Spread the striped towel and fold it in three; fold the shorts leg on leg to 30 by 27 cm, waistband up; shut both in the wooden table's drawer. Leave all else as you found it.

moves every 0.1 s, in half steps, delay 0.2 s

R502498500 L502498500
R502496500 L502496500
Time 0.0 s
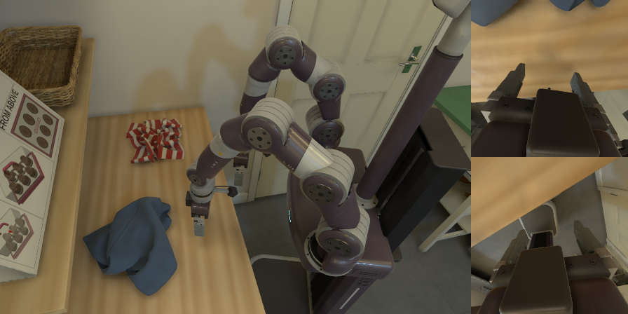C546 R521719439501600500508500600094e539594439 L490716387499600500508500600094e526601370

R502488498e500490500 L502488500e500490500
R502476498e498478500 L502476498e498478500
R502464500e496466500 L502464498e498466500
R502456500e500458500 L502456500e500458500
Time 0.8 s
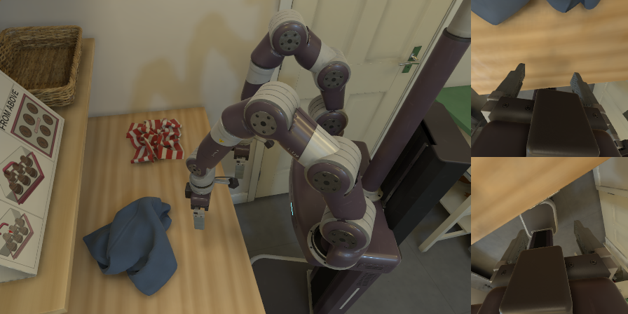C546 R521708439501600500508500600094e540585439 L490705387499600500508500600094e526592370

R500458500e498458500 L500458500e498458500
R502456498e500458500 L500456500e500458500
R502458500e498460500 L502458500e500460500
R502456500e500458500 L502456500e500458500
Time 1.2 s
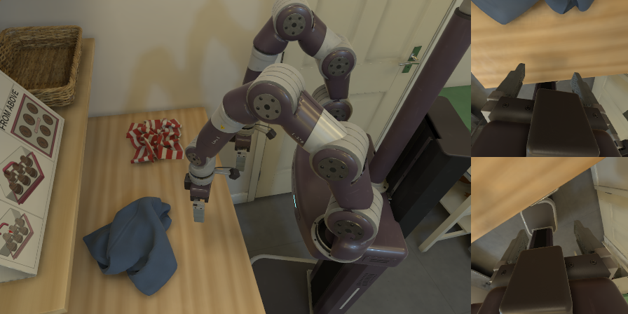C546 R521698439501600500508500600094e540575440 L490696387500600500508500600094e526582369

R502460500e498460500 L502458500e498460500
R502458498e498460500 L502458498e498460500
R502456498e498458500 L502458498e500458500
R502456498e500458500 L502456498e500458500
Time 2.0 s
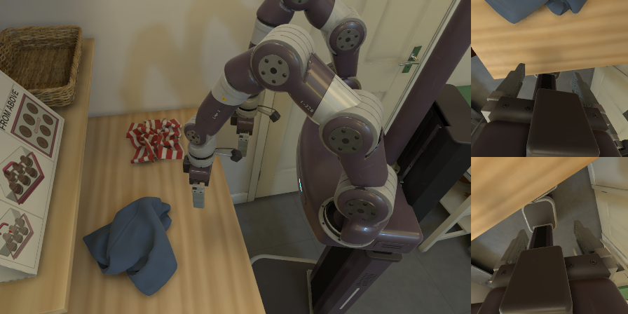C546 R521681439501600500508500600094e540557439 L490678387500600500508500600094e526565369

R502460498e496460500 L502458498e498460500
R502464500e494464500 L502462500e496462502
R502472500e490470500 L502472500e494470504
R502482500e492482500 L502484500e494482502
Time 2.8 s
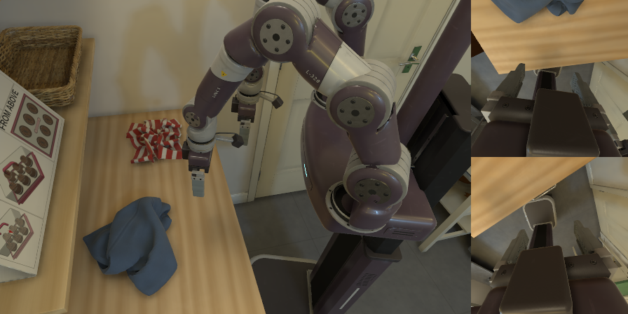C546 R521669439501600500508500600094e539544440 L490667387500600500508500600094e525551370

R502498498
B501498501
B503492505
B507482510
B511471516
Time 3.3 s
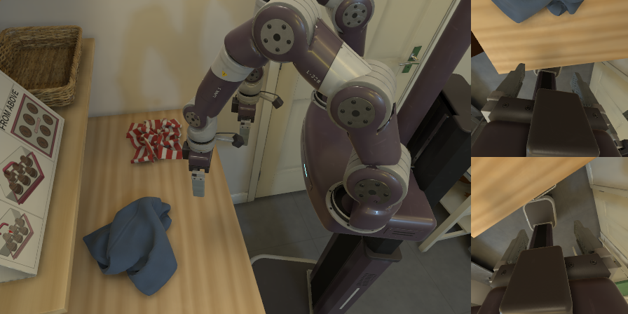C546 R521669439501600500508500600094e539544440 L490666387500600500508500600094e525551370

B515462522
B518454527
B521447531
B523441533
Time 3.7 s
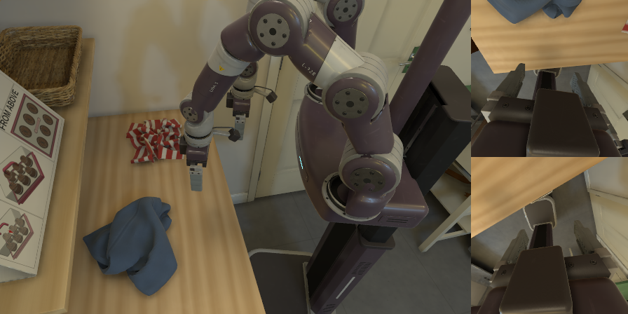C546 R516669447501600500503500600094e533544449 L487666393499600500504500600094e523551379

B525438535
B526436537
B526436537
B525438536
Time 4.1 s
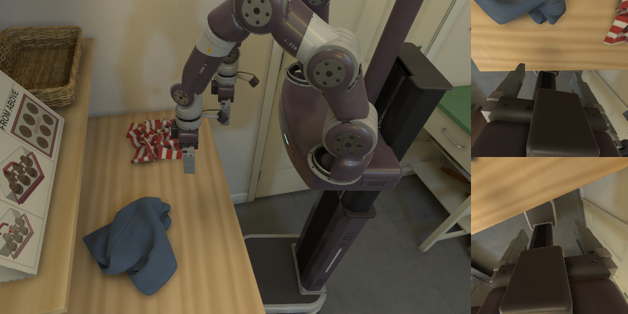C546 R502669464501600500494500600094e520544467 L479666408500600500494500600094e517551396

B523441534
B521446531
B519452528
B516461523
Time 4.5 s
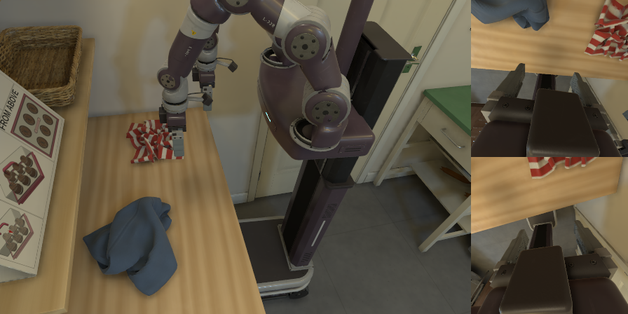C546 R486669481501600500483500599094e503544486 L469666424500600500484500599094e508551415

B512470517
B508480512
B504489506
hold
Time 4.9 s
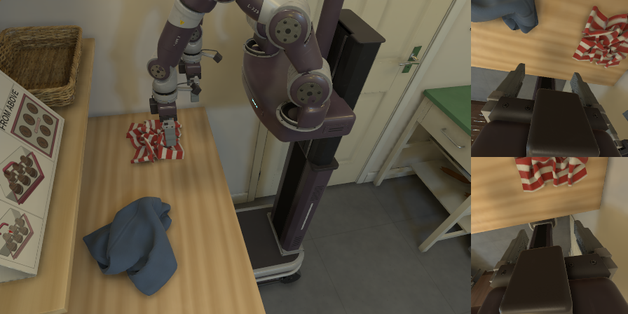C546 R474670492501600500476500597094e492544497 L461666433500600500477500597094e501551426

hold
hold
hold
hold
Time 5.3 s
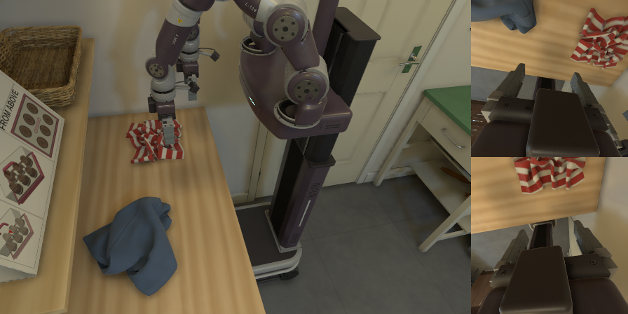C546 R473669492501600500475500597094e490544498 L461666433500600500476500597094e499551428

R496508506500498500500 L500508508
R494516510500496500492 L504516514500500500494
R490526514500494500500 L504528522
R486536520500494502493 L502538528500500500495
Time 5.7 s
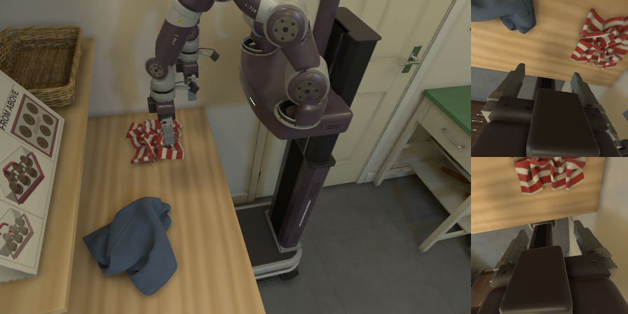C546 R472670493501600500475500597094e489545499 L460667434500600500476500597094e499552429

R480546526500492502500 L502550536
R476552528500490502493 L502556540500500500494
R476554530500490502500 L502558544
R476552530500490502493 L502556544500500502495
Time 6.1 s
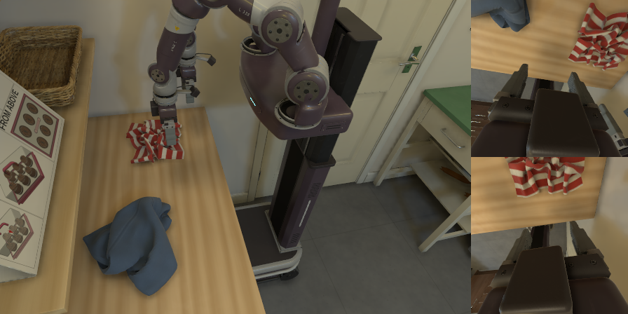C546 R469678497501600500470500595080e481552500 L460675440500600500476500597083e495558433

R476552530500490500500 L504556542
R476552528500490500494 L504558542502500502495
R474552528500490502500 L504558544
R474552528500490502493 L502556544502500500494
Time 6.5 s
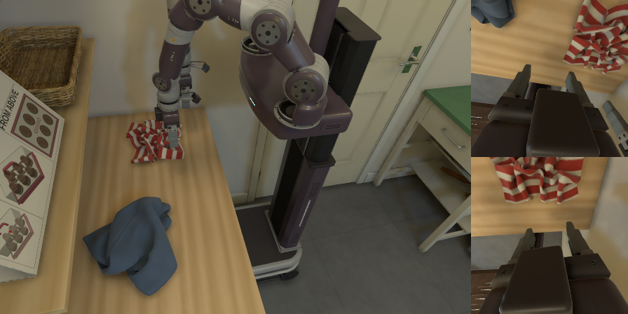C546 R464690503501600500463500593066e471563504 L461688449500600499476501597072e490568441

R474552528500490502500 L502556542
R476552528502490502493 L502556542500500502495
R474552528502488502500 L502558542
R476550528500490502495 L502556542502500502496
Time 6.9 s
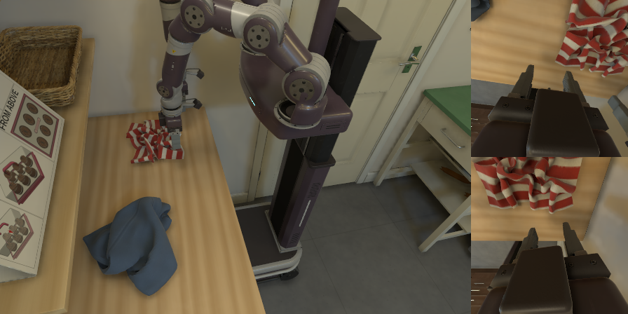C546 R459702510501600500456501590053e465575510 L461701459501600499476501597061e487580448

R476544526500490502500 L502550538
R478540522500492502500 L502544532
R484530516500494502500 L502534524
R490520510 L504522516
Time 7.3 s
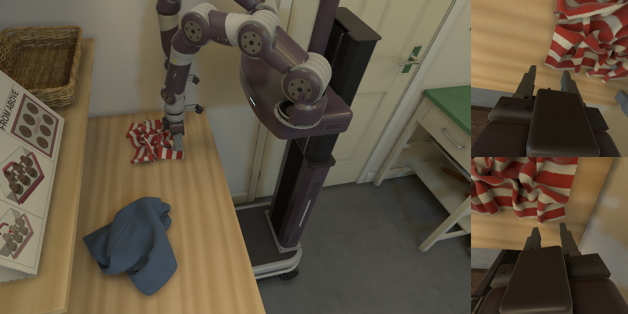C546 R454713516501600500449501586041e461586516 L461713468500600499476501597052e486592455

R494508504502498502500 L504508508
R498500500502498502497e544512498 L502502502500500500497
Re540506498
R504498498500500500500e532506500
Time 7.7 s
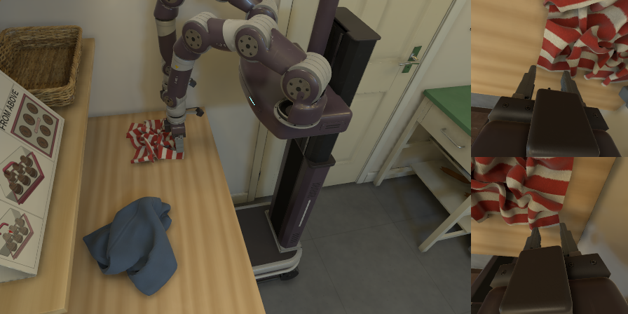C546 R451719519500600500447500585041e460591518 L461718472500600500476500597052e487597458

R502498500e532506500
Re532506500
Re532506500
Re532506500
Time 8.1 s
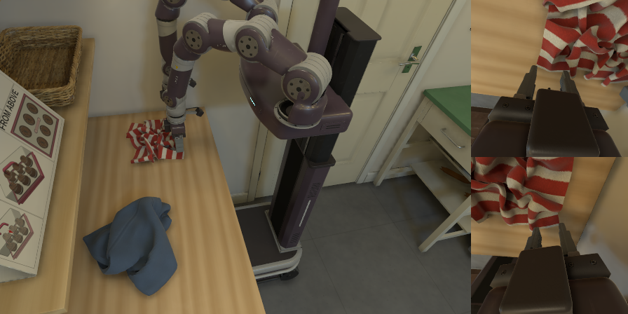C546 R451718518500600500446500584038e460591518 L461718472500600499476501597049e487598458

Re532506500
Re532506500
Re532506500
Re532506500 L504496498
Re532506500
Re532506500
Re532506500 L502498498
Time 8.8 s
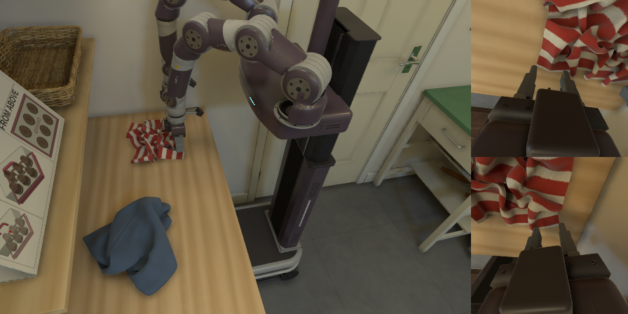C546 R451718518500600500446500584038e460591518 L461718471500600499476501597049e487597458

Re532506500
Re532506500
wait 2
R504502498 L502502498
R502506498 L502506498
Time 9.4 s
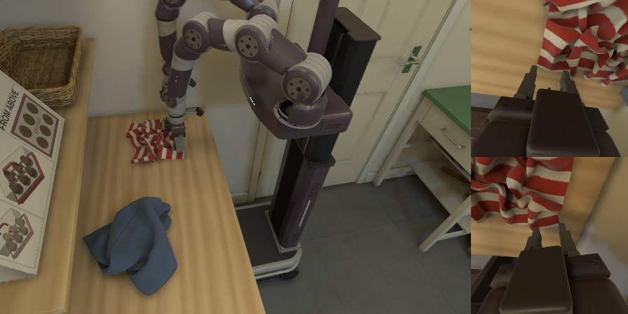C546 R451718519500600500446500584038e460591518 L461718471500600499476501597049e487597458

R504510498 L502512498
R504512498 L502516500
R504516498 L500518500502498500500
R504520500 L500520500
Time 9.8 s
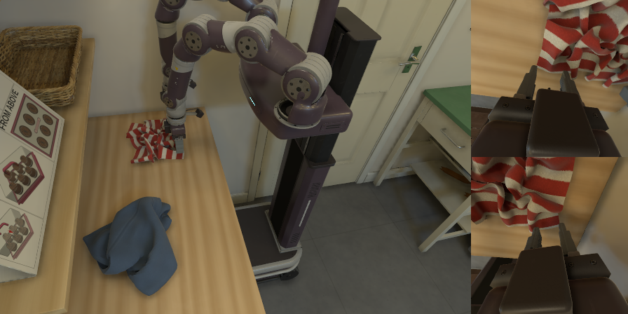C546 R451720518500600500446500584038e460593518 L461720471500600499476501597049e486599458

R504520500 L502520498
R504516498 L500516498
R502510498 L502512498
R502506498 L502508500
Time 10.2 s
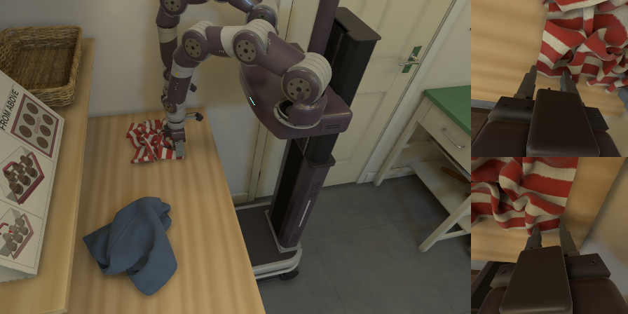C546 R451725518500600500446500584038e460597518 L461725471501600500475500597049e486603458

L502504500
hold
hold
hold
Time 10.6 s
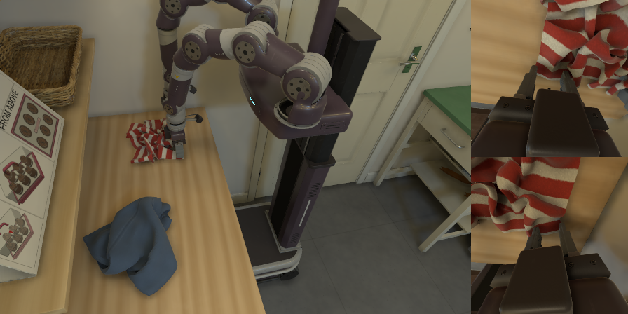C546 R451726518500600500446500584038e460599518 L461726472500600500475500597049e486605458

hold
R504498498
R506498498
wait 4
R502500498 L502502498
hold
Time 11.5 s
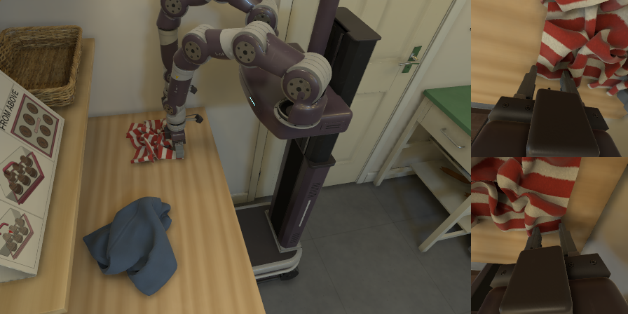C546 R452726518500600500446500584038e461599518 L461726472500600500475500597049e486605458

R502502500 L502502498
R502502500 L502502500
R502502498 L502504500
R502502498
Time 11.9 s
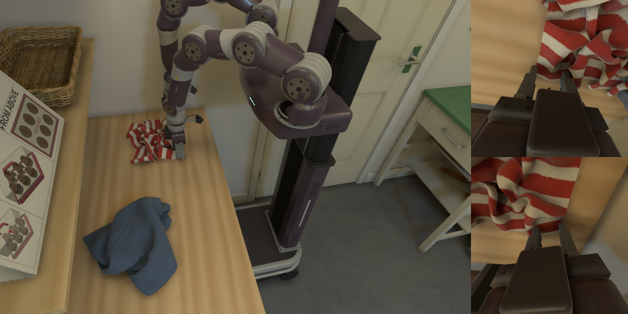C546 R451727518500600500446500584038e461600518 L461727471500600500475500597049e486606457

R504502498 L502502498
R504502500500500500496 L502504498500500502495
R502502500 L502504498
R502502498 L502502500
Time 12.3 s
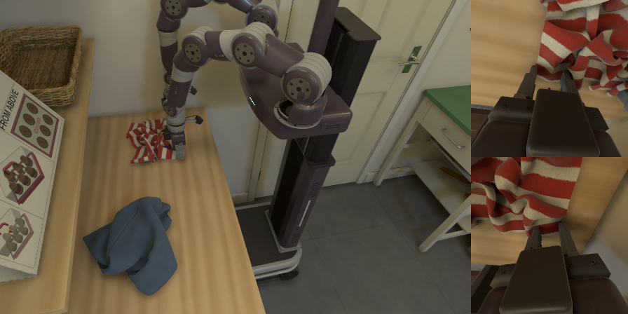C546 R451728518500600500446500584038e461601518 L461728472500600500475500597049e486607458

R504502498 L502502500
R504502498 L502504498
R502502500
R502502500
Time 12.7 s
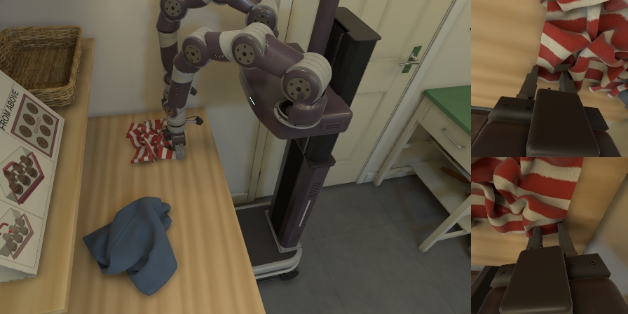C546 R451728518500600500446500584034e460601518 L461729472500600500475500597044e486608458

R502502498
R502502498 L504502498
hold
hold
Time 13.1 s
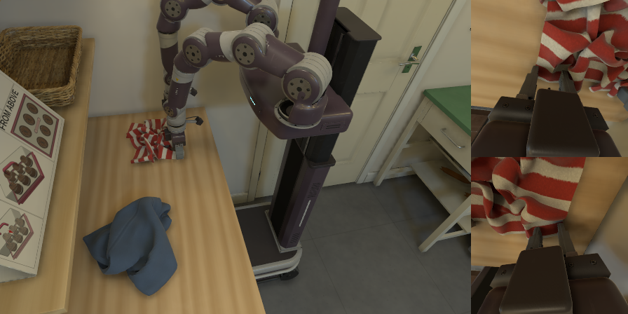C546 R452729518500600500446500584033e460602518 L461729472500600500475500597044e486608458

hold
hold
hold
hold
L504504498
hold
L504502498
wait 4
L504504498
hold
L504502498
hold
hold
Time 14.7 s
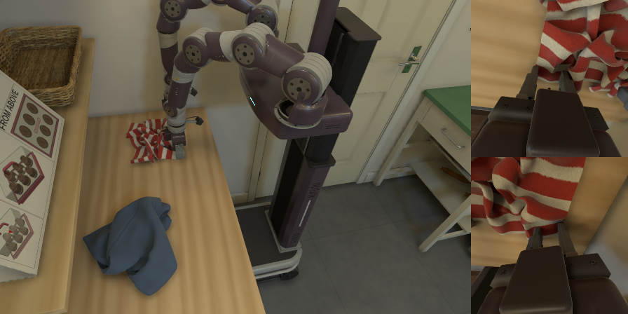C546 R452729518500600500446500584033e460602518 L461729472500600500475500597044e486608458

hold
L504504498
hold
hold
L504502498
hold
hold
hold
L504504498
hold
hold
L504502498
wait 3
L504504498
hold
hold
L504502498
hold
hold
L504504498
hold
R500502500500500500495 L504502498500500500493
hold
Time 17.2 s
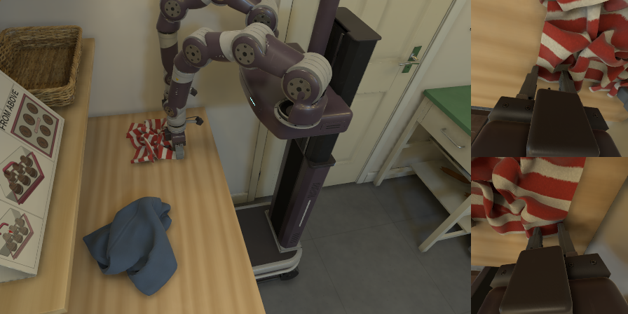C546 R452729518500600500446500584033e460602518 L461729472500600500475500597044e486608458

hold
L502504498
R500502498502500500495 L502504498500500500493
hold
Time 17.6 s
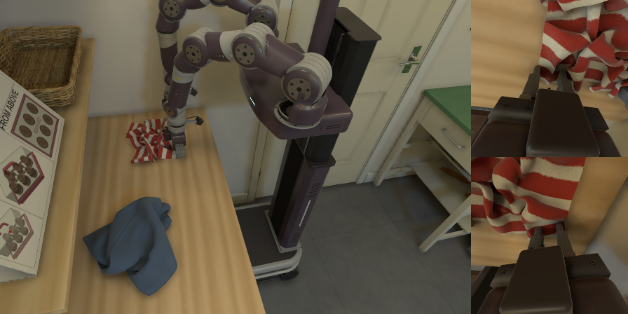C546 R452729518500600499447501585029e459602518 L461729472499600500475500597037e486608458

L504502498
hold
R500502500500500502496 L504504498500500500494
hold
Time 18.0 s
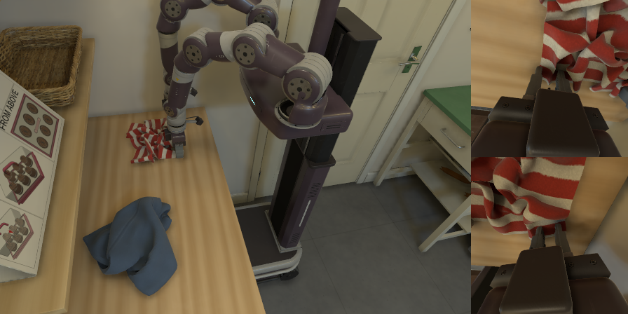C546 R452729518501600500447500585023e460602518 L461729472499600500475500597030e486608458

L504502498
hold
R498500500500500500495 L504504498500500498494
hold
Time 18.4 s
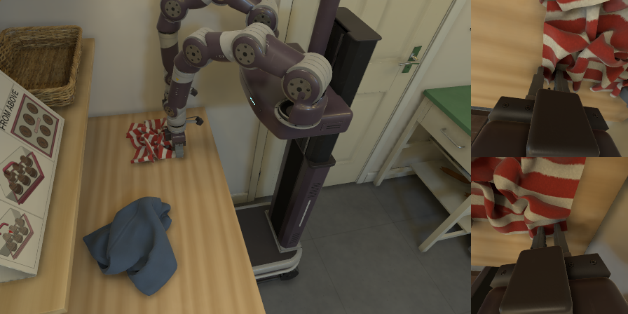C546 R452729518500600499447500585020e460602518 L461729472499600500475500597024e486608458

R500502500 L504502498
R500502498
hold
hold
L504504498
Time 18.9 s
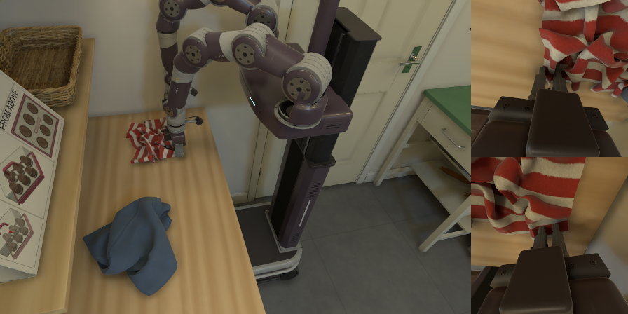C546 R452729518500600499447501585015e459602518 L461729472500600500475500597019e486608458

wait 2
R500500500
L504502498
R500502500
R500502498502500500495 L504504498500500500493
hold
R500502500500500502495 L504502498
hold
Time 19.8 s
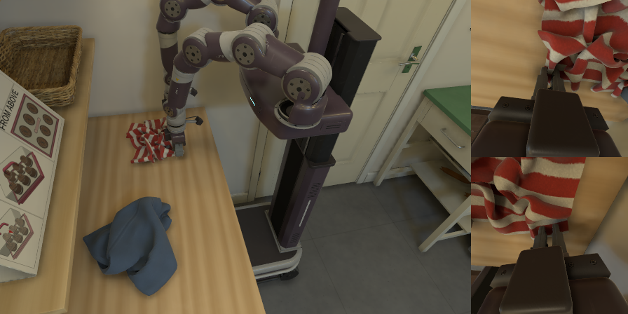C546 R452729518500600500447500585010e460602518 L461729472500600500475500597012e486608458

L502504498500500500496
R498500498502500500497
hold
R498502500500500500504 L504502498
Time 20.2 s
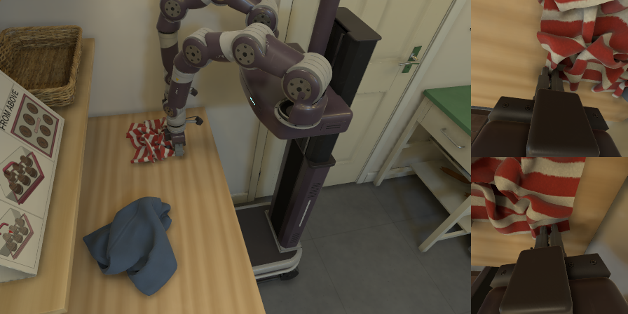C546 R452729518500600499447500585003e460602518 L461729472500600500475500597008e486608458

R500502500500500500495
hold
L504504498
hold
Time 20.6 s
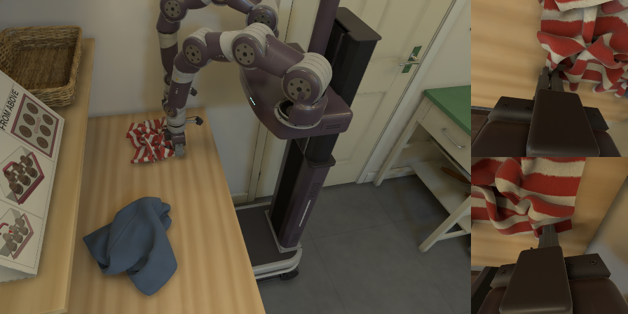C546 R452729518500600500447500585000e460602518 L461729472500600500475500597008e486608458

hold
L504502498
hold
hold
R502500498 L504504498
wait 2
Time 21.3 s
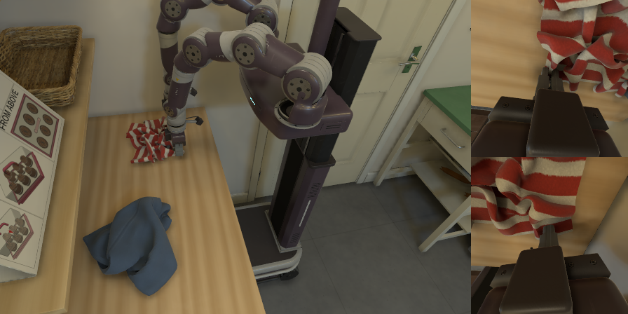C546 R452729518500600500447500585000e460602518 L461729472500600500475500597008e486608458

R500502500 L504502498
hold
hold
L502504498
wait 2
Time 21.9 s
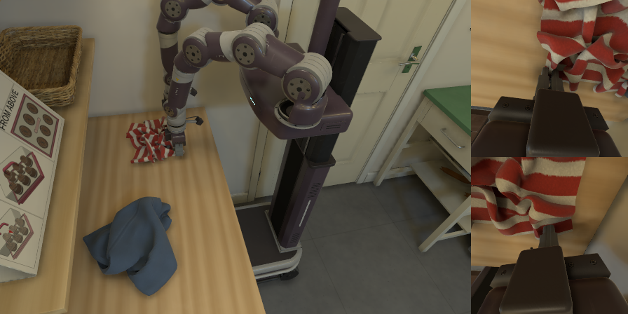C546 R452729518500600500447500585000e460602518 L461729472500600500475500597008e486608458

hold
L504502498
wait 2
R502500498
L502504498
hold
R502502500
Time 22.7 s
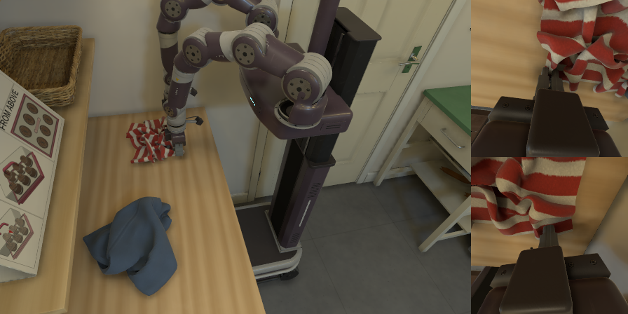C546 R452729518500600500447500585000e460602518 L461729472500600500475500597008e486608458

L504502498
hold
hold
hold
L502504498
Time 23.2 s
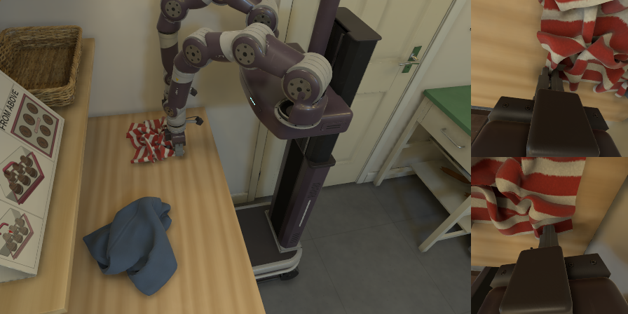C546 R452729518500600500447500585000e460602518 L461729472500600500475500597008e486608458

hold
R500502498
L504502498
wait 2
L502504498
hold
R502500500
L504502498
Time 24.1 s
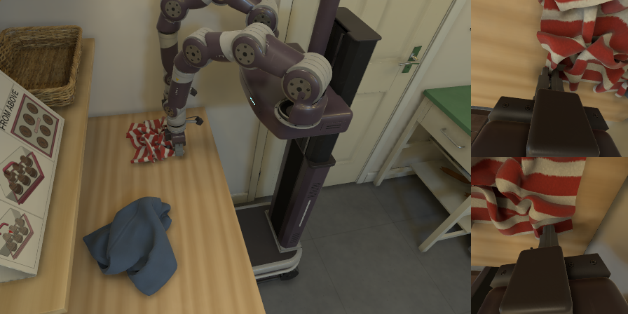C546 R452729518500600500447500585000e460602518 L461729472500600500475500597008e486608458

R500502498
hold
hold
L502504498
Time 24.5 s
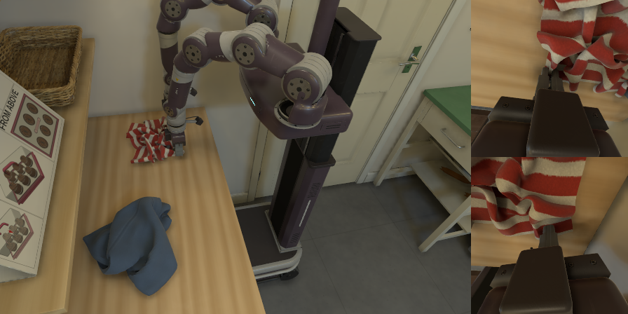C546 R452729518500600500447500585000e460602518 L461729472500600500475500597008e486608458

hold
hold
hold
L504502498
hold
hold
L504504498
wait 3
L502502498
hold
hold
L504492496
L508484492
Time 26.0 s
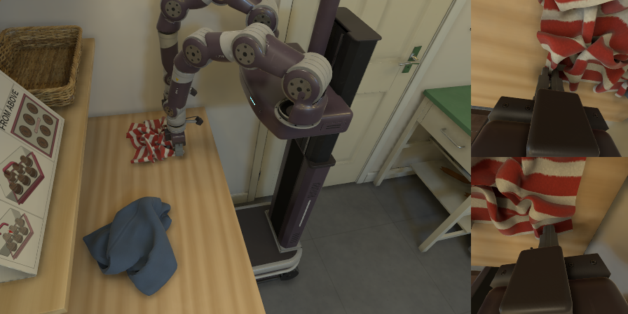C546 R452729518500600500447500585000e460602518 L461729472500600500475500597008e486608458

L510472488
L510466484
L514472478
L516484472
